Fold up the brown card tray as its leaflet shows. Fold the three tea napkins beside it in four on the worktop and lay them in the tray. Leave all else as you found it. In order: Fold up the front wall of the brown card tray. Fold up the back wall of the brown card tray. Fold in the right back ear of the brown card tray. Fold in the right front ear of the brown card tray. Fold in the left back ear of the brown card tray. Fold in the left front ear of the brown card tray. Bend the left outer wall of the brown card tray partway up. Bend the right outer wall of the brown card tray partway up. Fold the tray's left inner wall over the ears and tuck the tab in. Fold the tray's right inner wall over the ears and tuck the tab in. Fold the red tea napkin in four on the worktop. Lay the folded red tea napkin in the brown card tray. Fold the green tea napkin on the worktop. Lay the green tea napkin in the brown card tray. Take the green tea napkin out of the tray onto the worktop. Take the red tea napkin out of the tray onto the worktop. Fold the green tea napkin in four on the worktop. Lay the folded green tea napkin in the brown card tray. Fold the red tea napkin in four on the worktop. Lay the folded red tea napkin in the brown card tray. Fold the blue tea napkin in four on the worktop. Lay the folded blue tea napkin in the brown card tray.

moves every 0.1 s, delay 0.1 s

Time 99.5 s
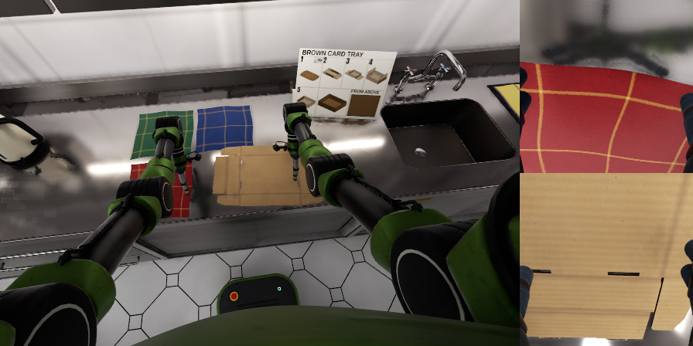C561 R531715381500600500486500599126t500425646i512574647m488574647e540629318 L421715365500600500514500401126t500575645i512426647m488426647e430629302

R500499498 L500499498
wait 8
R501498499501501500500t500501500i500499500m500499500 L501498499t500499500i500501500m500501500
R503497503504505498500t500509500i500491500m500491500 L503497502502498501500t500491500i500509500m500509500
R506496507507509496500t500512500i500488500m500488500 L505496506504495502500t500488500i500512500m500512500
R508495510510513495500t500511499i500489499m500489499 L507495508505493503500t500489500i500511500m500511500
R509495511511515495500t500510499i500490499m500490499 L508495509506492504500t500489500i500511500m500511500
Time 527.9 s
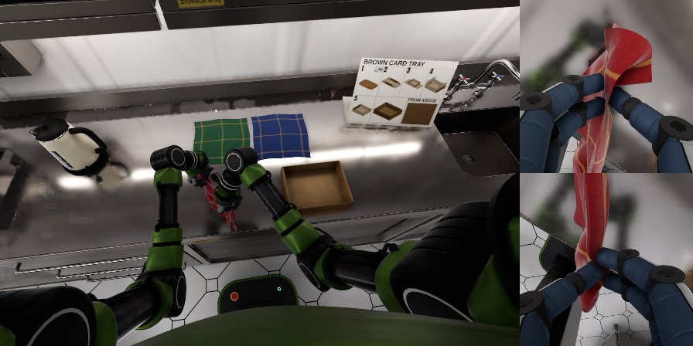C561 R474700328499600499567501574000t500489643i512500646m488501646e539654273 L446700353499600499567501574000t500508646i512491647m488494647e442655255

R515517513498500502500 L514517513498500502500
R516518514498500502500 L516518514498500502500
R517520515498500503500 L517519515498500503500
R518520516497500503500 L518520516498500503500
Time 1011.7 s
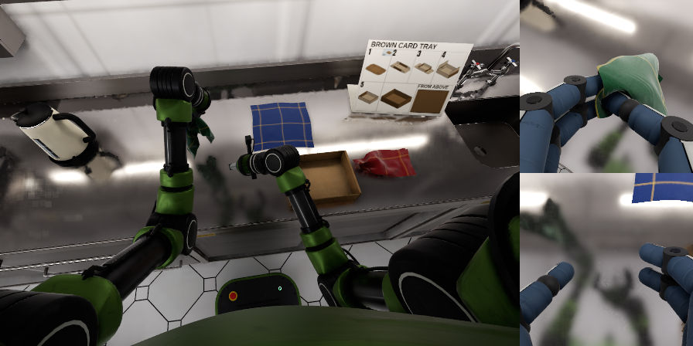C561 R491677359487584553597500523056t500463646i512536647m488536646e551656259 L443642380456585530584528545000t500504642i512494645m488495647e448642287

R521499517484503496500 L506495510506511493500
R519499518485503496500 L505496510506510493500
R517499519485503497500 L505496509505510493500
R515500519486503497500 L505496508505510494500
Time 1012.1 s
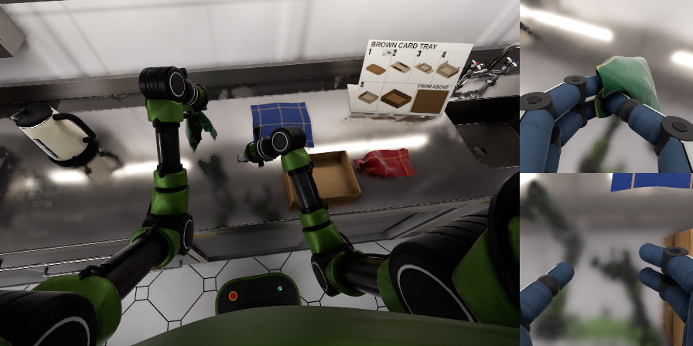C561 R498677364492592538598500520056t500463646i512536647m488536646e548654269 L445641384467585540591519536000t500504642i512494645m488495647e446642286

R513501519487503497500 L504496508504509494500
R511501519487503498500 L504497507504508494500
R510501518488503498500 L504497507503507495500
R509501518488503498500 L504498507503507495500
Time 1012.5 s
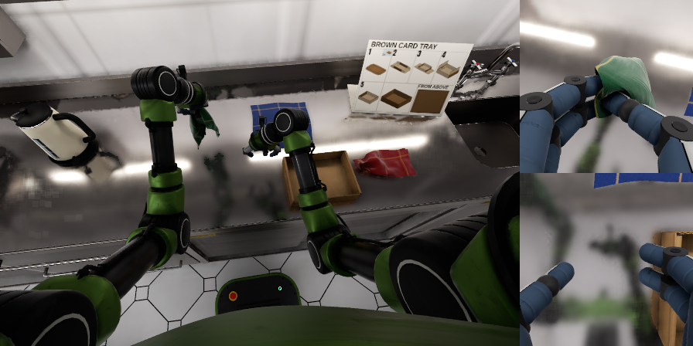C561 R503678370496597524599500516056t500463646i512536647m488536646e546652281 L447640387477585547596511527000t500504642i512494645m488495647e444642287

R508501517489503498500 L504498507503507495500
R506501517489502498500 L504498506503506495500
R505502516490502499500 L503498506503506495500
R504502516490502499500 L503498505502505495500
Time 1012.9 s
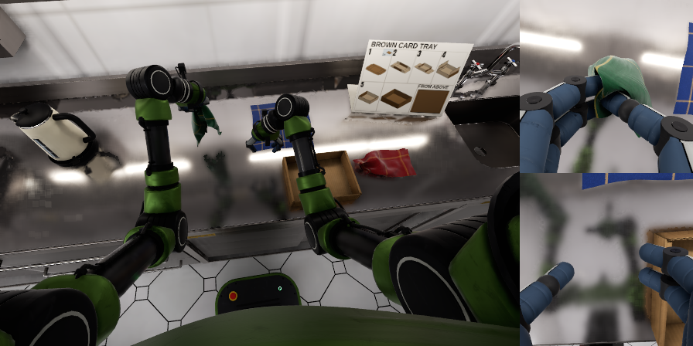C561 R505678375498599511599500513056t500463646i512536647m488536646e544648291 L448640390485585551598505520000t500504642i512494645m488495647e442642287

R503502514491502499500 L503498505502505496500
R502500510
hold
hold
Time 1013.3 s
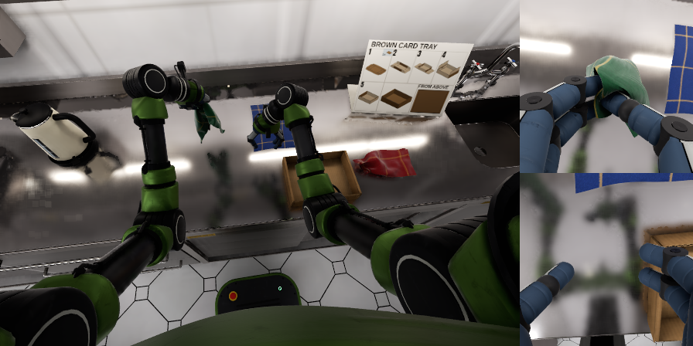C561 R506679380500600501599500512056t500463646i512536647m488536646e543644299 L449639392491584553599500515000t500504642i512494645m488494647e441641288

hold
R500499498500500500500
hold
R500500499 L500500499
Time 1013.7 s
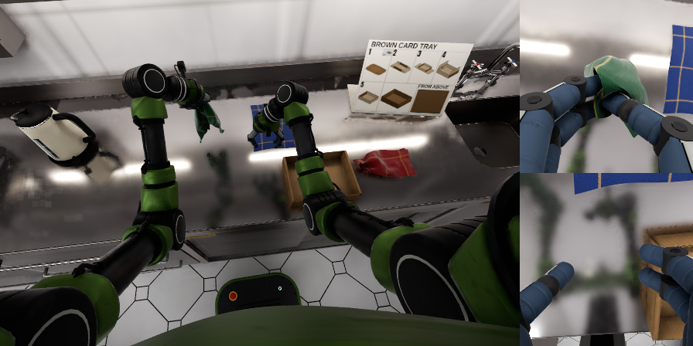C561 R507679380500600500599500511056t500463646i512536647m488536646e543643300 L449639392492584554599500515000t500504642i512494645m488494647e441641288

hold
hold
hold
hold
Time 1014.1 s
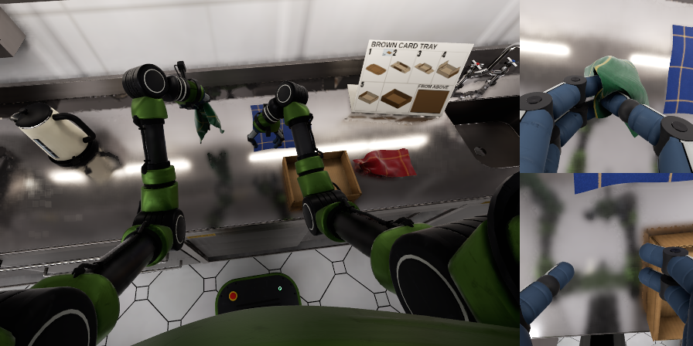C561 R507679380500600500599500511056t500463646i512536647m488536646e543643300 L449639392492584554599500515000t500504642i512494645m488494647e441641288

L501505496
L501512493
L501518490499500500500
L501520488
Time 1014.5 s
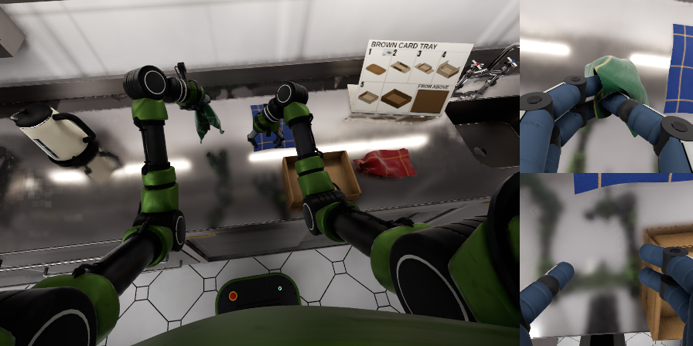C561 R507679380500600500599500511056t500463646i512536647m488536646e543643300 L449641391492584554599500515000t500504642i512494645m488494647e441642287

L502521486
L502521485499500499500
L503522484
L503522483498500499500
